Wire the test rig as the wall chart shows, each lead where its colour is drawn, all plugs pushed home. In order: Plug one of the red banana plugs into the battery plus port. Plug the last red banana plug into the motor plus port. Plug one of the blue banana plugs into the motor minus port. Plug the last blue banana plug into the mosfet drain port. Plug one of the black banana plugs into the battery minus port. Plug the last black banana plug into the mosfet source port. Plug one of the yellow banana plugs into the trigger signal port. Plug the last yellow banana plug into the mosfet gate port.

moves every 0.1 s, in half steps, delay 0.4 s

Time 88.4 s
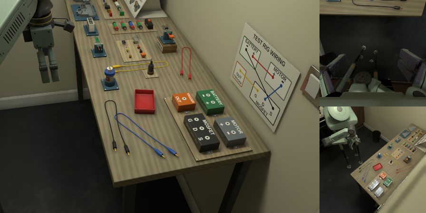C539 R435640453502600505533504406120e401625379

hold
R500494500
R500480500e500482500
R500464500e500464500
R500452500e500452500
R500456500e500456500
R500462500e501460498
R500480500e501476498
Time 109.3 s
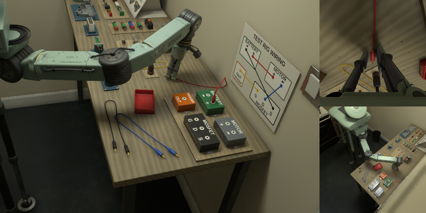C539 R534696542486599504466500406023e481650475

R500502500500500500478
hold
hold
hold
hold
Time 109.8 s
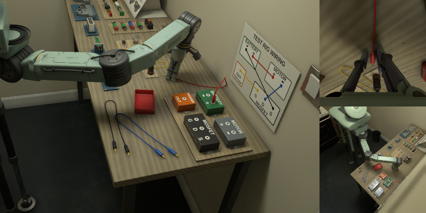C539 R534697542486599505466500406023e481650475

hold
hold
hold
hold
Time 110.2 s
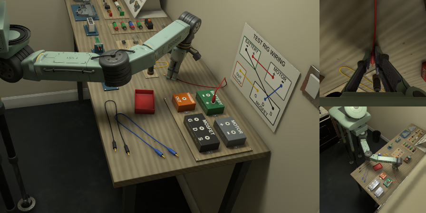C539 R534698542486599504466500406011e481650475

hold
R500476498502500496500
R504450494504500490500
R511424482505498478500
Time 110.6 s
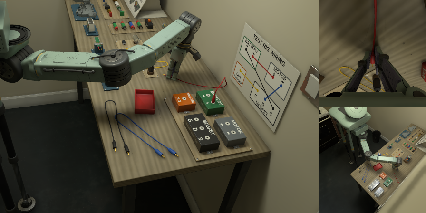C539 R534698542486599505466500406011e481650475

R521414467505498466500
R528416455506494458500
R532428447506492454500
R535440438506490452500
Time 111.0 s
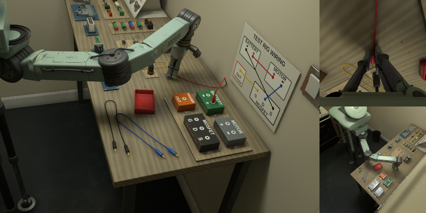C539 R535691541491599506466503406011e479646471

R537448432504488452500
R541458428502488452500
R541466428500488452500
R543472424498488452500
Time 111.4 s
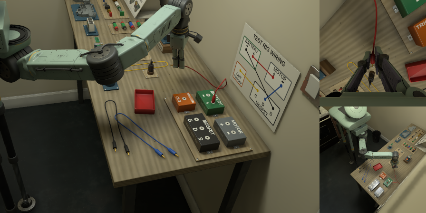C539 R541675531522597510474515405011e471638455

R543474422496488452500
R545480418494488452500e449540428
R546486416494488450500
R546492414492490452500
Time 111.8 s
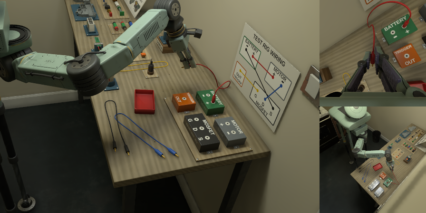C539 R549666516553584514489523403011e460639438

R546496412490492454500
R546502412490494454500
R548510410490494456500
R548522408490496458500e461580468
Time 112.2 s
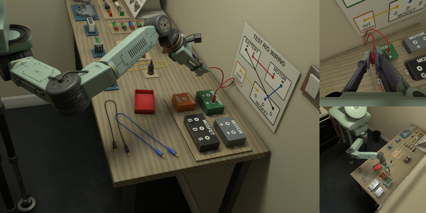C539 R558662499577562516505519402011e449648424

R548534408490498462500
R542552414493500470500
R535562432495500478500
R520558459
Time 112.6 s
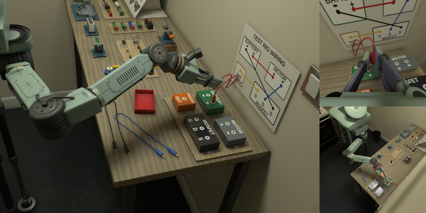C539 R568663481592536516514508401011e440662416

R507538484e494532502
R502520494e496512500
Re500500500
hold
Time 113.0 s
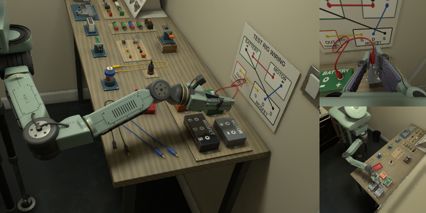C539 R576674464597519516516500401011e436679415

R500500502
hold
R500508502500500498500
R500514500498500496500
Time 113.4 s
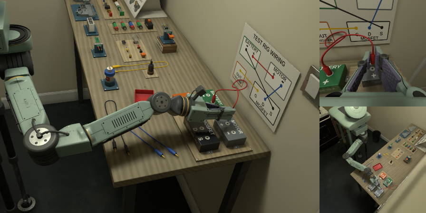C539 R576678463597518515516500401011e436680415

R500516500
R500514500498500500500
R500514500498500502500
R500516500498500506500
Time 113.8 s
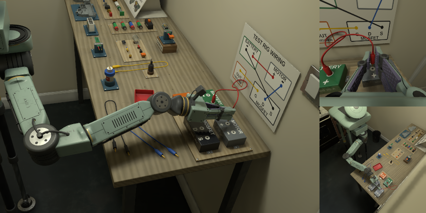C539 R576679464597518515516499401011e436683416

R500522500498500510500
R498520500499500512500e504464494
R498520500499500514500e504460494
R500524500499500516500e506460496
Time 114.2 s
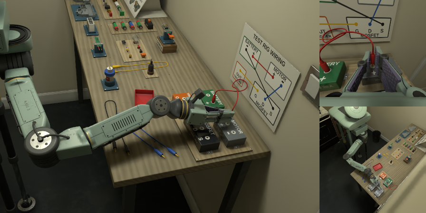C539 R576681463597517515516498401011e436684416

R502528500499500514500
R500530500499500514500
hold
hold
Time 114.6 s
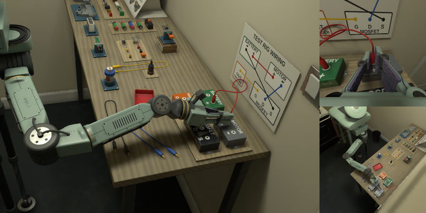C539 R576684463596524515516498401011e437678415

R500520500498500506500
R498510500500500502500
R498502500500502500500
R498498500500500500500
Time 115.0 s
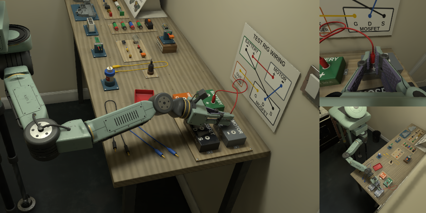C539 R576684463595527515516498401010e437675415

R498496500500500500500
hold
hold
R498498500500500500511
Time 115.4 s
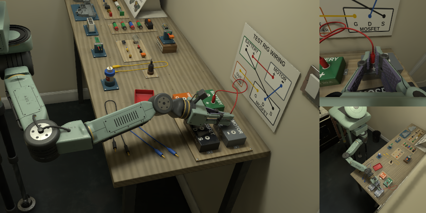C539 R576684463595527515516498401010e437676415

R500500500
hold
hold
hold
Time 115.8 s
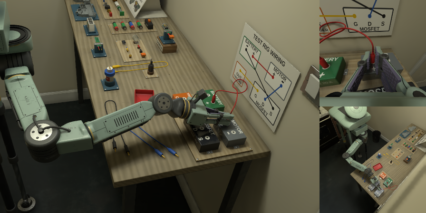C539 R576684463595527515516498401010e437676415

hold
hold
hold
R480484497
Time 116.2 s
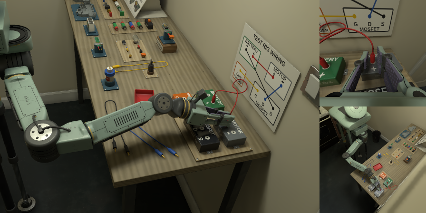C539 R576684463595527515516498401022e437676415

R460464494e469466479
R445430486494500506500e461418474
R445412484485498515500e461368480
R449410482467490519500
R457422482447482520500
R463436480435476521500e471360523
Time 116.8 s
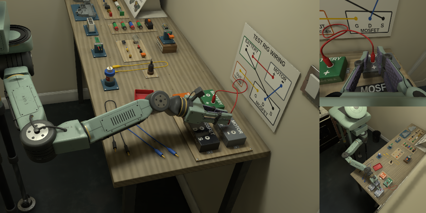C539 R571679463595527515516498401022e431669411

R465452479431470521500e489438514
R467464479431464523500e500480508
R467470477429460525500e508492508
R465478477431454525500e510482512
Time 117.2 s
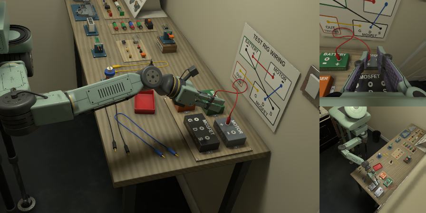C539 R561662459590543512525473407022e424636413

R465484477433450527500e512488509
R465492473437448527500e520498509
R465502475441448529500e518494511
R463510474445444530500e517488513
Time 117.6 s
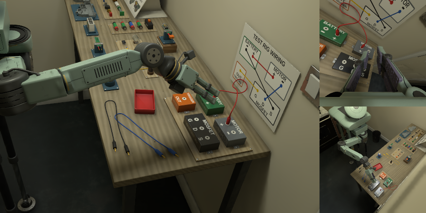C539 R553654454578562507553441440022e424632415

R461516474449442532500e524504509
R459526472453440534500e526512507
R461536474459444534500e524506509
R461548472465446535500
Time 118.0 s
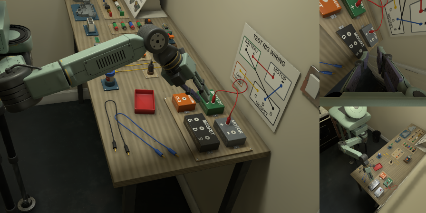C539 R546653449562579503579439492022e427631417

R461560474470448537500
R465578473478456537500
R467592479481464535500
R475598483489478528500
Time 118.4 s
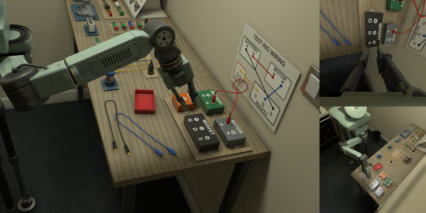C539 R537659444540591497583465543022e432632418

R484592491493492520500
R490574494497498512500
R496548498498500506500
R500520498
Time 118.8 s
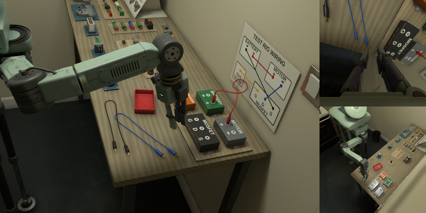C539 R530676439518598492571493570022e435637418

R500506500
hold
hold
R500506500
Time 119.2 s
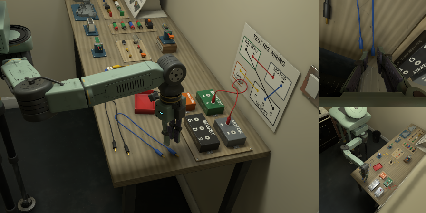C539 R528689438510599490570500571022e437641417

R502516502
R502522502
R500520500
R500522500
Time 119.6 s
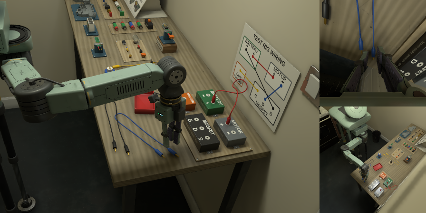C539 R528690438510599490570500571022e436641417

R500524500
R500520500
R500512500
R500506500
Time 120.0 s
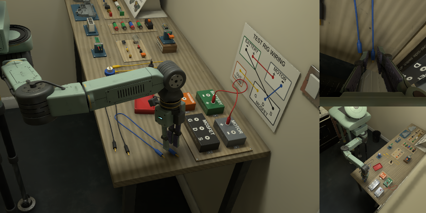C539 R528694438510599490570500571022e436643417

hold
hold
R500502500500500498479
hold
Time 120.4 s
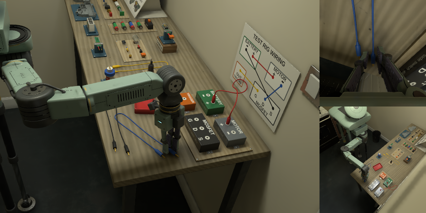C539 R528697438510599490570500571022e437645416

R500502500500500500500
R500500498
hold
hold
R500500500
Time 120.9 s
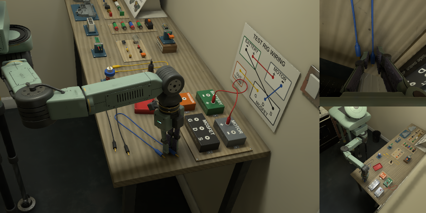C539 R528698438511599490570500571013e436645416

hold
hold
hold
R500474500500500498500
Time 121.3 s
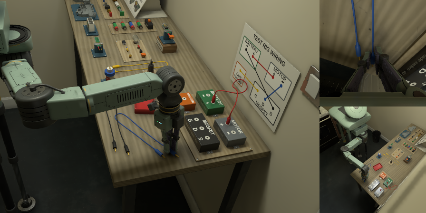C539 R528698438510599490570500571011e436645416

R502446502502500496500
R508410502505502488500
R512390503507506482500
R518380505513514475500
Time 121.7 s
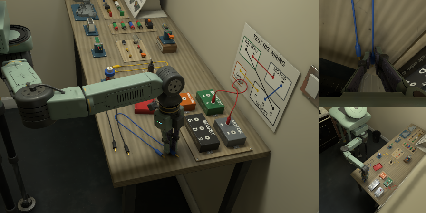C539 R528696438511599490570500571010e436644416

R524386509517522471500
R532402509523532467500
R536412510527538465500
R538424510533542467500
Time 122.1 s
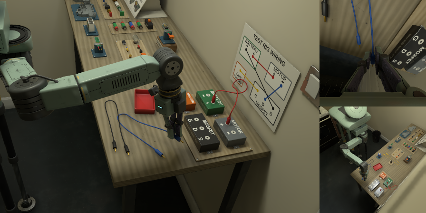C539 R531675439522597495573487568010e433637417

R543432512539544466500
R545444512545546468500
R547452512549548470500
R549462514555548474500
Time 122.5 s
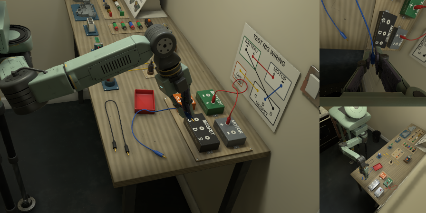C539 R538656441545589503581458542010e429634416

R549468516559546475500
R549478514561544475500
R551484514565542477500
R551494516569538481500
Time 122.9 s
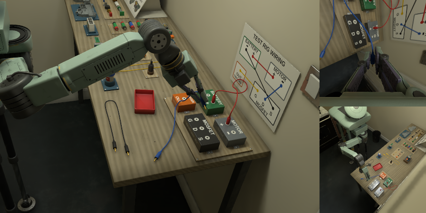C539 R548645443565575513576435495010e428637414

R553502516573534483500
R555514516573532485500
R555526516574528487500
R555542518572522489500
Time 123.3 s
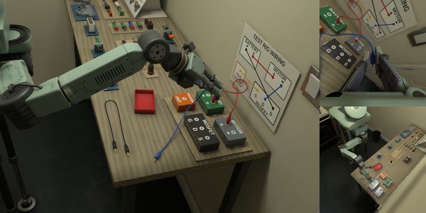C539 R558642446581555521556439444010e429645412

R553558516568518489500
R551582514556512490500
R543600512540508492500
R532610511524504495500
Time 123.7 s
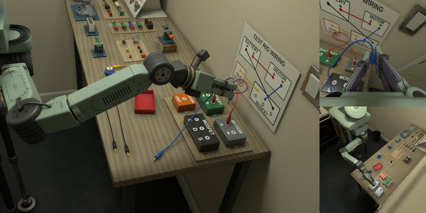C539 R569646450590534527537473411010e433659412

R520608507
R508580502502500498500
R502550500
R500520498
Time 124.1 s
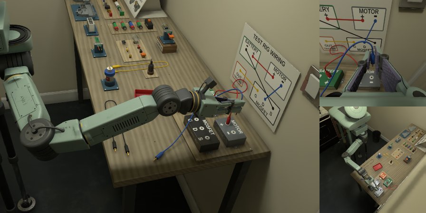C539 R579666452593520530530500405010e437679415

R500506500
hold
hold
R500502500
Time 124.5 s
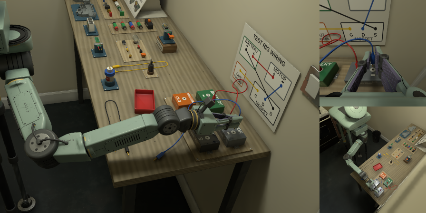C539 R580678453594518530530500405010e436687417

R500508500
R500512500498500498500
R500512500
R500510500
R500508500
R500506498
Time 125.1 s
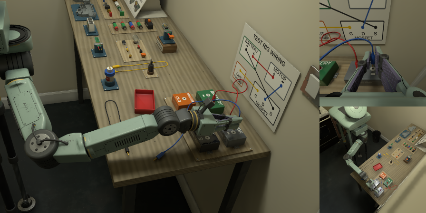C539 R580679453594519530530500405010e436687417

R498506498
R498506500500500502500
hold
hold
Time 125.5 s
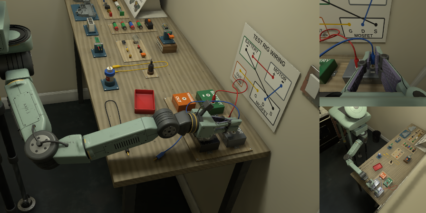C539 R580681453594518530530499405010e436688417

R498504500
R498506500500500504500
R498510500498500506500
R498516500496500510500
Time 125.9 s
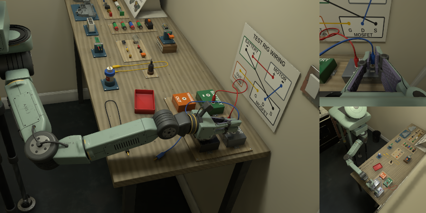C539 R580681453594518530530499405010e435689417

R498522500497500512500
R498522500497500514500
R500526500497500514500
R502532500497500514500
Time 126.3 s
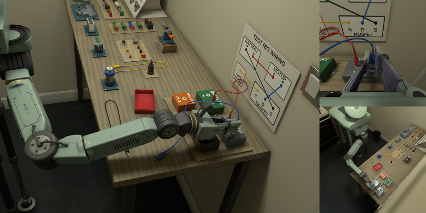C539 R580682453593521529530499405011e436688417

R502534502497500514500
R502532502
hold
R500522500498500506500
